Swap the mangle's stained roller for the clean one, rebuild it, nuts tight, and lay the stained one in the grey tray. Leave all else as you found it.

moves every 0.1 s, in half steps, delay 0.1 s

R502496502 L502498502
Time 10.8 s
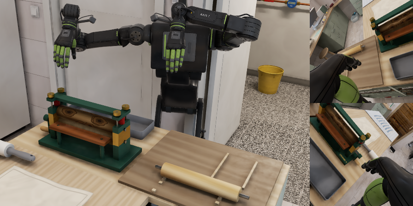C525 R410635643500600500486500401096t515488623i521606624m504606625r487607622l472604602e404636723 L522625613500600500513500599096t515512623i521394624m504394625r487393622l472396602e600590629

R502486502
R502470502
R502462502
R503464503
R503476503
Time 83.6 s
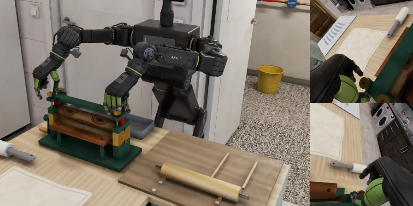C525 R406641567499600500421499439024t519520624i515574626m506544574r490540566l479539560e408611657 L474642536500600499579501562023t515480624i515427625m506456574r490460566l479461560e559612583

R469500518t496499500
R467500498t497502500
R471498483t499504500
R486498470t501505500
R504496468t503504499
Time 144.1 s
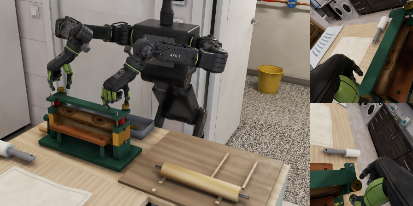C525 R412641585500600498411500455026t517517625i515573626m506543574r490540566l478539559e403605665 L472641546500600501589499546041t523498624i515427625m506456574r490460566l479461559e563610583

L541500508t481469496
L525498533t493475495
L513496534t506500501
Lt509510503
Lt515514504
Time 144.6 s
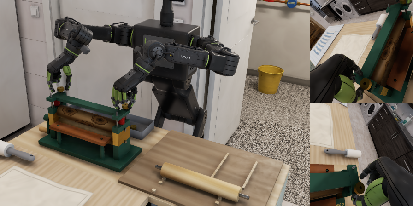C525 R413642583500600499411500455024t515520625i515573626m506543574r490540566l478539559e403604665 L480642548500600500589500546013t503469621i515427625m506456574r490460566l479461559e571611583

Lt513510502
Lt505504501
Lt500501500
R502500500 L502498500t498499500
R503500497 L503500497
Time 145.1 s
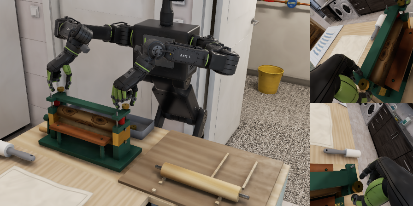C525 R413642583500600499411500455024t515520625i515573626m506543574r490540566l478539559e403605665 L480642549500600500589500545024t516481624i515427625m506456574r490460566l479461559e571611583

Lt499499500
hold
R502498501
hold
Rt500503500i500496500 Lt500497500i500502500
R503498503t500506500i500494500 L503498503t500495500i500504500
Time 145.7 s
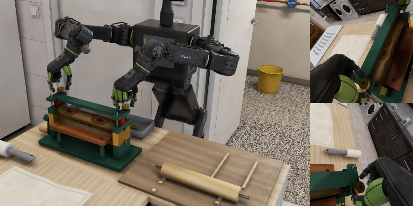C525 R413642583500600499411500455023t515520625i515573626m506543574r490540566l478539559e404605664 L480642548500600500589500546023t515479624i515427625m506456574r490460566l479461559e571611583

R505500505i500494500 L505500505t500495500
R505500505t500506500i500493500 L505500505t500495500i500504500
R503498503500496500500t500505500i500493500 L503500503500496500500t500496500i500504500
R501498504500492500500t500505500i500493500 L500498502500492500500t500496500i500504500
R501498504500488500500t500501499i500496499 L500496502500490500500t500496500i500504500e500492502
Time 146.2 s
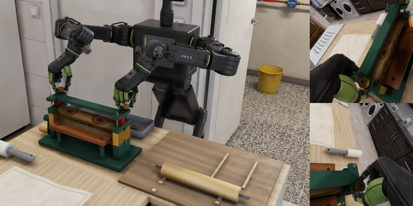C525 R414642583500600499412500452012t515527625i515565626m506543574r490540566l478539559e403605665 L481643548500600500588500548013t515472624i515432625m506456574r490460566l479461559e572611583

R500496502500486500500t500506498i501491497m500500499r500500499 L501496504500488500500t500496500i500504500e496488501
R501494504500486498500t501512496i502486495m500500497r500500497l501501498 L501494504500486500500t500498500i500501500
R501494504500488498500t501517495i503483494 L500494502498488500500t501492498i501508498m500500499r500500499l500499499
R503494503500492500500t501518495i503482494m500500497r500500497l501501497 L500494502498490500500t502486496i502514496m500500497r500500497l501499498
R501496504498494500500m500500497r500500497 L502494501500492500500t502483494i502516495l501500497
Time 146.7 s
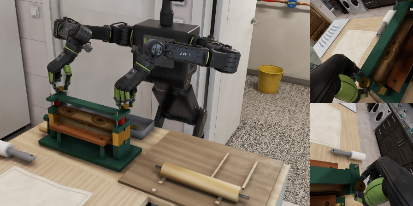C525 R414642583501600499418500443010t515529624i516563626m506543571r490540563l479540557e401605667 L481642548500600500582500558010t515471625i515434625m506456573r490460565l479461558e572609584

R501496504498494500500m500500497l500500498 L501494504500494500500t502481494i502517495m500500497r500500497l501500497
R501496504500494500500t501513497i502486496m500500497r500500497l500500498 L501494504500494500500m500500497r500500497
R500496502500494500500m500500497l500500498 L500494502500494500500t502483495m500500497r500500497l500500498
R500494502500496500500m500500497r500500497l500501498 L500492502m500500497r500500497l500500498
R501490504500496500500t501508498i500491497m500500497r500501497l500501498 L500488502500496500500
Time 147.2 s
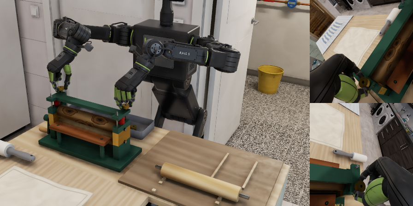C525 R414641583501600499421500439010t515529624i516563626m506544567r490540559l479540554e401606668 L481642548500600500579500562009t515470624i515435625m507456568r491460560l479461554e572608584

Ri500492498m500500497l500501498 Lm500500497r500499497l500499498
Rm500501498l500501498 L501488504498498500500
Rt501508498r499502499
Lt502482494m500500497r499499498l500499499
hold
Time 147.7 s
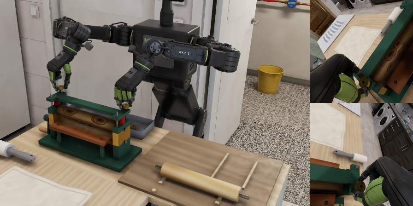C525 R414641583501600499422500438011t515528624i515564626m506544564r490542556l478542552e400605668 L481642548500600500578500563010t515470624i515435625m507456565r490459557l479460552e572608584

hold
R501496504 Lm500499499r500499499l500499499
R501494506
hold
R500496506
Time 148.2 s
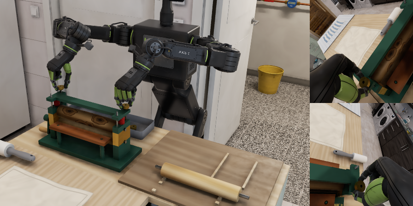C525 R414640583501600499422500438011t516528624i515564626m506544564r490542556l478542551e400605669 L481642548500600500578500563010t515470624i515435625m507455563r490458556l478458551e572608584

hold
Ri501490497
Rt500511497i502487496 Lt501487496i502513496r500499500
Rt500513496i502485495m500501499 Lt501495499i501504499r500499500
Rt500515496i503484495 L501488504t500501500i500499500r500501500
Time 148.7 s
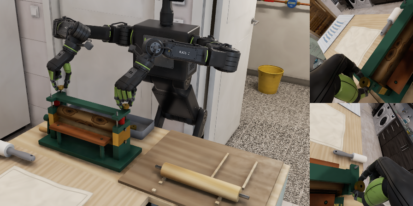C525 R414640583501600499422500438011t516529624i516564626m506545564r490542556l478542551e400605669 L481641548500600500578500563011t515471625i515435625m507455563r490457556l478458551e572608584

Rt500516495i503482494r500501499 Lt500503500i500497500r500501500
Rt500516495 L501496504502502500500t500505500i500495500
Ri502481493 L500508500502514500500t500509500i500492500m500501505r500501504l500502504
L500514498500524500500i500495500m500501506l500501503
L500512500500526500500t500504500i500497500m500500506r500501507l501502506
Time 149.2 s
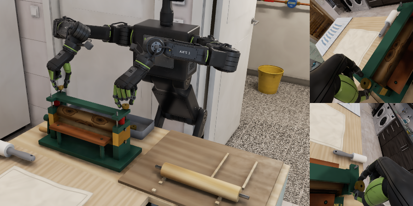C525 R414640583501600499422500438010t516529624i516563626m506545563r490543556l478542551e400605669 L480641548500600500583500555022t515479625i515427625m507456566r490459559l478460553e571609584

L500508502500524500500m499500506r500501505
L499502502500514500500m499500506r500501504l500500503
Lr500500502l500500502
Lm500500502r500500502l500500502
Lm500500501
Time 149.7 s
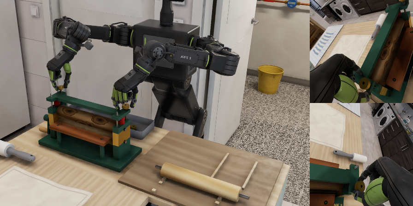C525 R414640583501600499422500438010t516529624i516563626m506545563r490543556l478542551e400605669 L480643548500600500589500546023t515480625i515426625m506456574r490460565l478461558e571611583

hold
hold
L501498506
L501496506
hold
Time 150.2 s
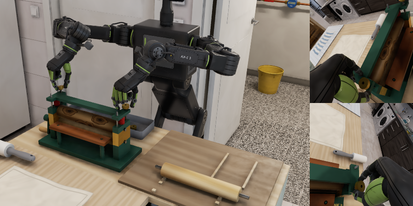C525 R414640583501600499422500438010t516529624i516563626m506545563r490543556l478542551e400605669 L480643548500600500589500546023t515480625i515426625m506457574r490460566l478461559e571611583

L501496504
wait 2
L480496509
L460494514
L456494505
L461496491
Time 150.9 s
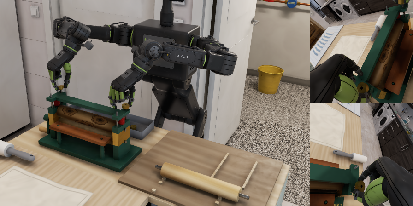C525 R414640583501600499422500438010t516529624i516564626m506545563r490543556l478542551e400605669 L475642549500600501589500546028t514485625i515426625m506457574r490460566l478461559e565610583

L473496476t500492499e461498501
L491498465498502500500t498491499e471496501
L515498468t495492499
L533500477t494497499
L542500496t494501500
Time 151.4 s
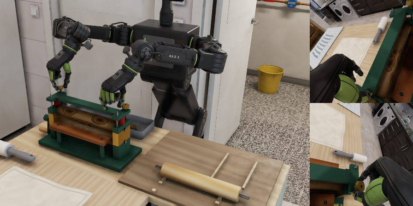C525 R414640583501600499422500438010t516529624i516563625m506545563r490543556l478542551e400605669 L471642543500600500589500545017t519473624i515426625m506457574r490460566l478461559e561610583

L544500512t494506500
L532502529t498510501
Rt500514496i502485495 L512500540t501511502
Rt500512497i502486496 L489498538t504508502
Rt501513497i502484495 L473498525t505503501
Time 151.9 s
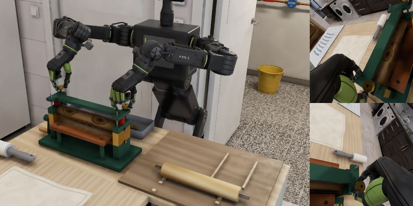C525 R414640583501600499422500438010t515529624i516564625m506545563r490543556l478542551e400605669 L478642547500600500589500545025t510481624i515426625m506457574r490460566l478461559e569610583

Rt501515496i502482494 L465500507t504500500
Ri502481493 L467500490t503497500
L477498475t501494500
L494498467t498494500
L515498469t496496499
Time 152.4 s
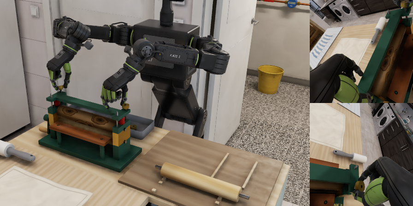C525 R414640583501600498422500438010t516529624i515563625m507545563r490543556l478542551e400605669 L470642546500600500589500545024t520481625i515426625m506457574r490460566l478461559e560610583

L534498479t494499500
L544500495t494503500e535496500
Rt499517495i503482494 L545500514t495507501e541496500
L535500534t499511501
L526498545t502510501
